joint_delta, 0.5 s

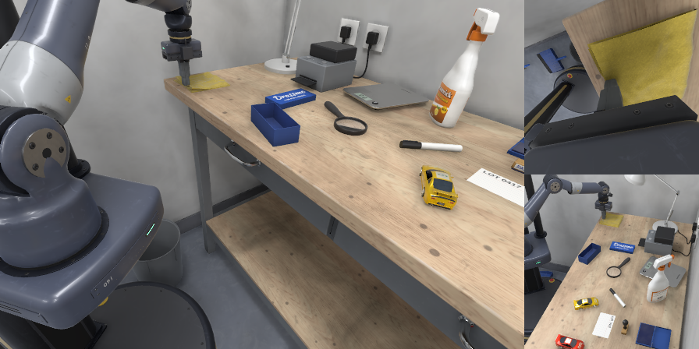R joints -95 56 47 0 77 -46, 3 604 916, 0 0 -100, 63 78 0, 0. Torso joints 460. Camera 466 -232 1224, -18 79 -59, 97 25 4

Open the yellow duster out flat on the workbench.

R503497480499523498504
